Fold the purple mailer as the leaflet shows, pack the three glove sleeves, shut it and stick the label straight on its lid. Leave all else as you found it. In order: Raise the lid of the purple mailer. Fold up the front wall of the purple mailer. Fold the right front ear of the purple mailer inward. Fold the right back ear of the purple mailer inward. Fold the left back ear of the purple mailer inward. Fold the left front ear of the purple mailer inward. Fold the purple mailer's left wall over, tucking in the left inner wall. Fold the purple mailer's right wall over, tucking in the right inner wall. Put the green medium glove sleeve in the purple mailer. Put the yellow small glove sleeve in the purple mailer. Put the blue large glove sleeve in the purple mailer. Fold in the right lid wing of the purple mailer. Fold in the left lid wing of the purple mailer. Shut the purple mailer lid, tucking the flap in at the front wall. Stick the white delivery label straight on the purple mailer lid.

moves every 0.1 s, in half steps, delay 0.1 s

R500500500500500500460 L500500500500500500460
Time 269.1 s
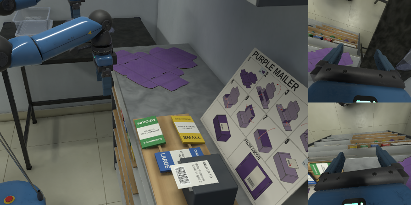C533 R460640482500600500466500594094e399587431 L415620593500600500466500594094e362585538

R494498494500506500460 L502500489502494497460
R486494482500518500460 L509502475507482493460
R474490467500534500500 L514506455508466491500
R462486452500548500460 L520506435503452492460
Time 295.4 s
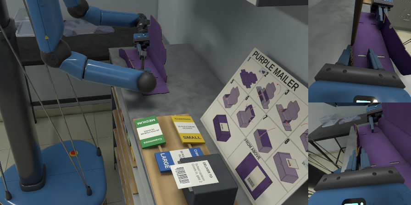C533 R482653540474529592596500527012e422610485 L497656581519545413402504481048e417606601

R510500481500500500524
R518500460
R530502437
R541502426498500500500
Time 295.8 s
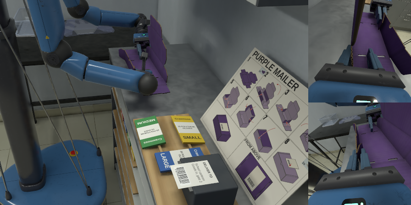C533 R485653534474529592596500527018e426610484 L497656581519545413402504481048e417606601

R570502439494506499500
R597504457490514499500
R610504469488516499500
R611504477490518497500
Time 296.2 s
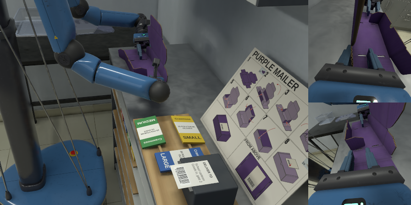C533 R498653523479532592598500522036e436609482 L497656581519545413402504481048e417606601

R609504495492518497500
R601502514496518500500
R589500531498518500500
R570502545498514500500
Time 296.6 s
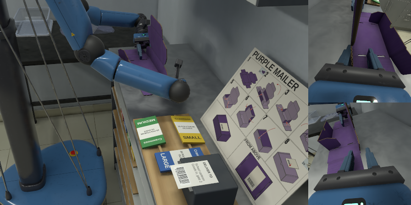C533 R524654522493537593600500507036e456602480 L497656581519545413402504481048e417606601

R525502557498504500500
R480502558500492500500
R448502535500476500500
R435500508500464500500
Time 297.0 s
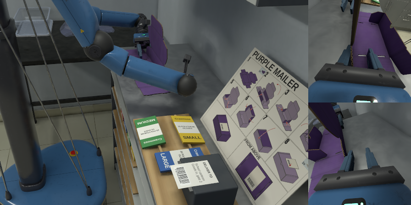C533 R526654533492538592600500509036e457601483 L497656581519545413402504481048e417606601

R437500512500470500500
R447502531500482500500
R461502546
R476502558
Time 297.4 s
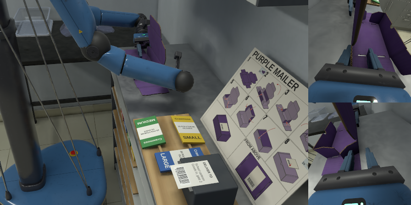C533 R514654536476538589596500526036e454603485 L497656581518545413402504481048e417606601

R490502557
R497500546502500502476
R501500526
R501502508500500500500
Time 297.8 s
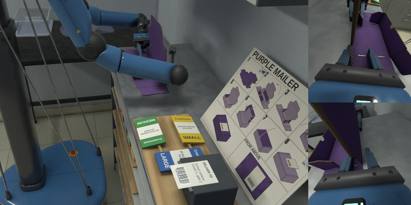C533 R511654548474537589596500528036e452604489 L497656581518545413402504481048e417606601

hold
R502500500
hold
hold
R502502500
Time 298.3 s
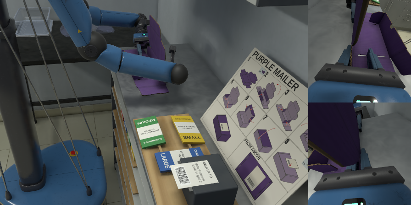C533 R511654549474537589596500528013e452604489 L497656581518545413402504481047e417606601

hold
hold
R506500480500500500523
R510500457
R517502431
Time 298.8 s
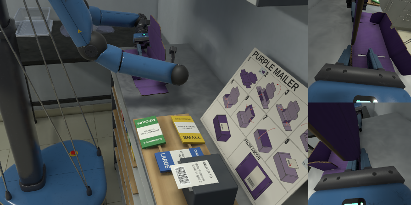C533 R511654546474537589596500528015e452604488 L497656581518545413402504481048e417606601

R520500420498498496522
R512494437498484480500
R502490464498470462500
R494488483497464453500
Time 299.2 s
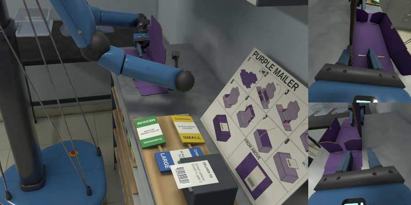C533 R514653531471542586591486538044e455602484 L497656581519545413402504481048e417606601

R491488493495464451500
R490488495495462451500
R492488495497462451500
R494486495497462451500
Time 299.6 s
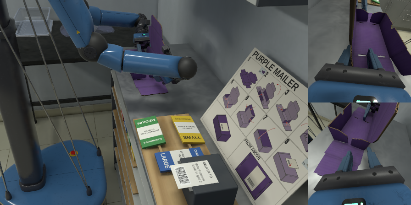C533 R511650529467555576570460559044e453603485 L497656581519545413402504481048e417606601

R492486495497464451500
R492488495497464451500
R494488495497464451500
R496486496495464453500
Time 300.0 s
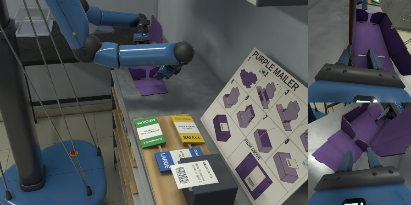C533 R509647527472571565527441576044e447606486 L497656581519545413402504481048e417606601

R496486498495462453500
R494488501488464455500
R489490505480468458500
R483494514467476465500
